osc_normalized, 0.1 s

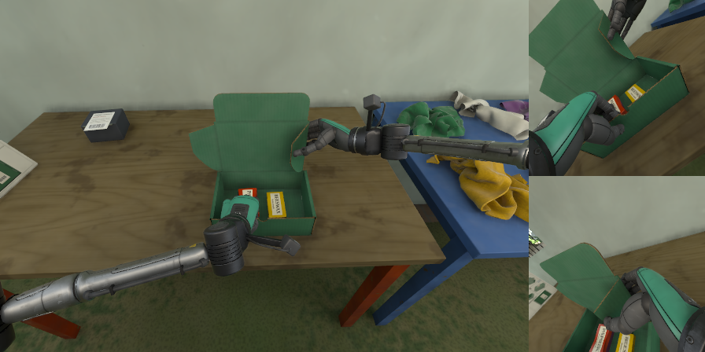R 611 -79 964, -8 90 -42, 100 8 -2, 46, tips 14 10 124, 21 72 125, 4 71 125, -12 72 121, -27 71 109. L 453 31 840, 26 -2 -96, -96 9 -26, 0, tips 16 -41 123, 21 -53 126, 4 -52 125, -13 -50 122, -28 -52 109. Base. Head 0 40. Camera 122 0 1335, 71 0 -71, 0 -100 0

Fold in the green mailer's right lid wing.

[0.008, 0.003, 0.002, 0.000, 0.008, 0.006, 0.14, 0.000, 0.000, 0.000, 0.000, -0.008, 0.000, 0.000, -0.010, 0.000, 0.000, -0.010, 0.000, 0.000, -0.010, 0.000, 0.000, 0.000, 0.000, 0.000, 0.000, 0.000, 1.00, 0.000, 0.000, 0.000, 0.000, 0.000, 0.000, 0.000, 0.000, 0.000, 0.000, 0.000, 0.000, 0.000, 0.000, 0.000, 0.000, 0.000, 0.000, 0.000, 0.000]
